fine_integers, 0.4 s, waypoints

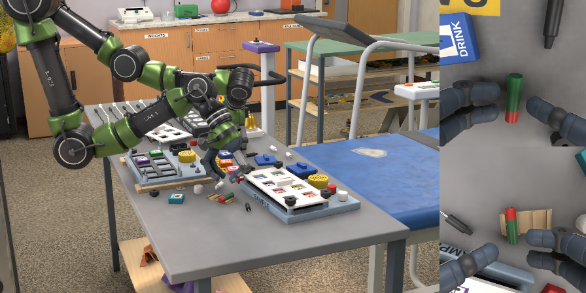R 491 -393 854, 0 0 -100, -54 84 0, 24, tips 0 -22 130, 12 20 130, -12 20 131. L 647 -16 806, 0 0 -100, 4 100 0, 24, tips 0 21 130, 12 -20 130, -12 -20 130. Base. Camera 69 -1721 1387, 28 91 -30, 95 -30 -3
49057,-39282,85448,8894,-30099,48,2428,0,-2156,12952,1152,1985,13036,-1152,1980,13071,64711,-1627,80625,606,31399,10,2358,0,2094,12957,1152,-1971,13047,-1152,-1977,13039,0,0,0

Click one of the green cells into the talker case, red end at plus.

49056,-39280,85449,8896,-30103,66,2470,0,-2141,12997,1151,1992,13027,-1152,1991,13063,64675,-1593,79824,598,31416,29,2300,0,2079,12946,1151,-1944,12966,-1151,-1948,12959,-7,7,-3
